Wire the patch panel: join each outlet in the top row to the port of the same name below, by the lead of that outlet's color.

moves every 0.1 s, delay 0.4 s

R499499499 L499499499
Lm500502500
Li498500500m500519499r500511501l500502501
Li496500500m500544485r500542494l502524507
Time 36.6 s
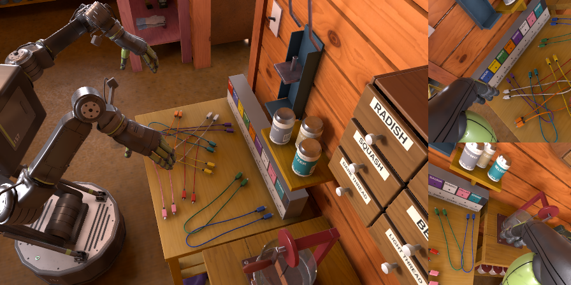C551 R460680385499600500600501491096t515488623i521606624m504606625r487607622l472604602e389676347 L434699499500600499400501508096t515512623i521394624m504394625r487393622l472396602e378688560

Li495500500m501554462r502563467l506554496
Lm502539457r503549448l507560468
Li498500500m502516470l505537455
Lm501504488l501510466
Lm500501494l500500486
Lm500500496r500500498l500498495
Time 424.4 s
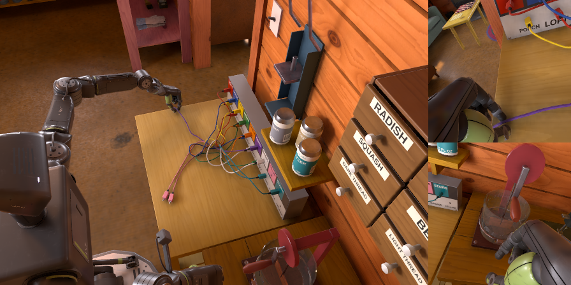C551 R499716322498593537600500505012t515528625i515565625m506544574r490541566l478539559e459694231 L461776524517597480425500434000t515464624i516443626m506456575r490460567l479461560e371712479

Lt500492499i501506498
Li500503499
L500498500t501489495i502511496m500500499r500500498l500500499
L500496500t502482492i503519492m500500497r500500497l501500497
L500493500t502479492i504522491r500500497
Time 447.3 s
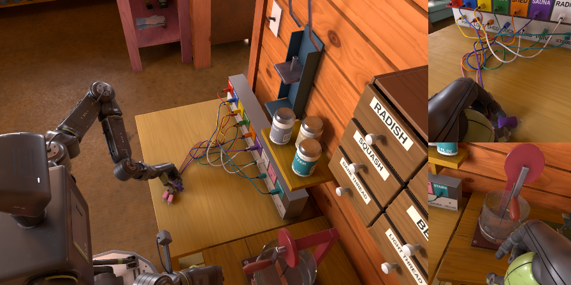C551 R499716322498593537600500505012t515528625i515565625m506544574r490541566l478539559e458693231 L470775422552581472452500412002t516465624i516440626m506456570r490460562l479461556e399715477

L500498500
L500496500t501485495m500500497r499499498l500499498
L501492500
L503489499
L503490499m500499499r500498499l500499499
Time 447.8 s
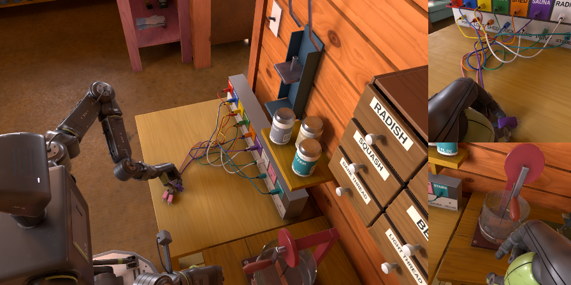C551 R499716322498593537600500505012t515528625i515565625m506544574r490541566l478539559e458693231 L470775422552581472452500412003t516466624i516441626m507456566r490459558l479460553e399715477

hold
hold
L500499500
hold
hold
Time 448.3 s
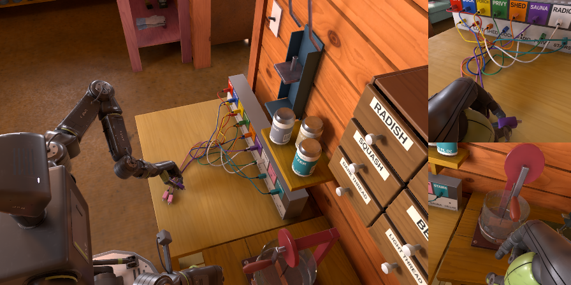C551 R499716322498593537600500505012t515528625i515565625m506544574r490541566l478539559e458693231 L471772422552581472452500412003t516466624i516441626m507455563r490457556l478458551e399714477

L506497497499501501500t502478492i504522491
L513495495499503501500t502471488i505528487e511492498
L520493492498504502500t503471487i505529486
L526492490497505503500t503471487
L533490486497504503500
L538490483497502504500
L540491481496498504500e540492483
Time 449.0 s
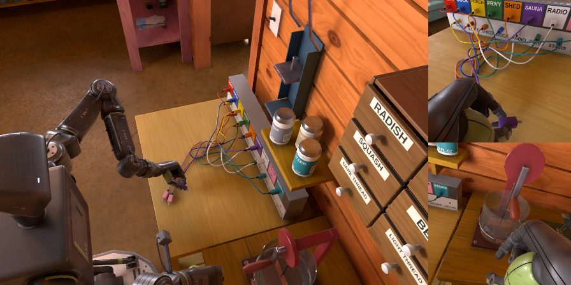C551 R499716322498593537600500505012t515528625i515565625m506544574r490541566l478539559e458694231 L475770421550581469450498414002t516465624i517441626m507455563r490457556l478458551e402712477

L540493481495495503500e541494480
L539496481495490502500e542498476
L538497481495486502500e542501471
L535498486496484502500e537502471
L533499492496482502500e532503471
